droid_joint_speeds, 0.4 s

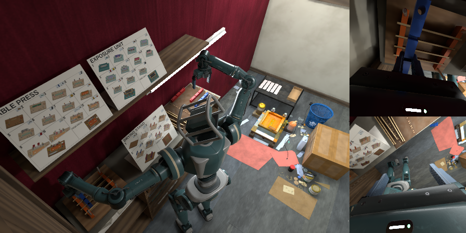R joints 163 36 -130 85 -38 108 -143, 372 -238 498, 0 0 -100, 0 -100 0, 110. L joints 74 99 -74 66 -87 91 -15, 265 718 165, 0 0 -100, 31 -95 1, 19. Torso joints 428. Base. Camera -491 518 1430, 57 -36 -74, -54 -84 -1

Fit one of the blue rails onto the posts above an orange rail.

[0.00, 0.00, 0.00, 0.00, 0.00, 0.00, 0.00, 0.00, -0.04, -0.06, -0.02, -0.28, 0.02, -0.07, -0.22, 1.00, 0.000, 0.000, 0.000, 0.000]
